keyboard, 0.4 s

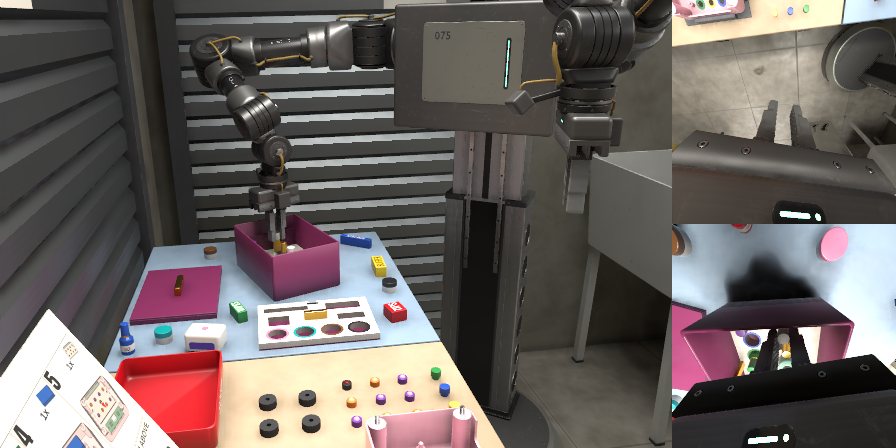R -152 484 1305, 0 100 0, 78 0 63, 15. L 312 239 750, 1 100 1, 19 -1 98, 19. Base. Camera 553, -1 33 94, 100 2 0

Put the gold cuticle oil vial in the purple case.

R> f14 x7
